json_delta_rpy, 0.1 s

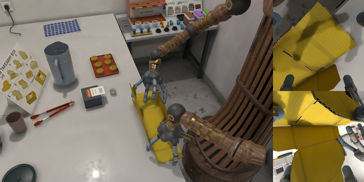R 607 -118 843, 37 72 -58, -5 64 76, 176, tips 0 -97 179, 98 1 179, 0 99 179, -98 0 179. L 600 194 803, 3 -8 -100, -1 100 -8, 187, tips 0 105 180, 103 0 180, 0 -102 181, -103 0 180. Base. Camera 919 797 1836, -18 -70 -69, -97 25 0

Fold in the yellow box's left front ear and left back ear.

{"right": {"grip": 1.00}, "left": {"position": {"x": -0.2, "y": -1.9, "z": -0.4}, "rotation": {"roll": -2.2, "pitch": 0.4, "yaw": 0.0}, "grip": 0.92, "thumb": {"thumb_x": 0.0, "thumb_y": -4.9, "thumb_z": 1.9}, "index": {"index_x": -8.9, "index_y": 0.0, "index_z": 3.0}, "middle": {"middle_x": 0.5, "middle_y": 9.2, "middle_z": 3.6}, "ring": {"ring_x": 8.9, "ring_y": 0.0, "ring_z": 3.0}}}
